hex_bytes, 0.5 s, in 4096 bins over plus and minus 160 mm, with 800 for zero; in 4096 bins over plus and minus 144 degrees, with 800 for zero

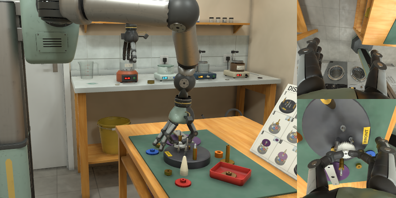R 117 414 1088, -5 100 -1, -96 -5 -27, 9, tips 0 -15 128, 23 78 145, 0 11 130, -23 88 141. L -91 154 1671, 0 100 0, 28 0 -96, 126, tips 0 76 145, 23 -74 147, 0 -74 147, -23 -74 147. Base. Camera 1320, 0 22 98, 100 -1 0

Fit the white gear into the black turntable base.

8007FE8A1800800800FFF8007AD831800800800800874864800800800800800800800800800000800800800800800800800800800800800800800800800
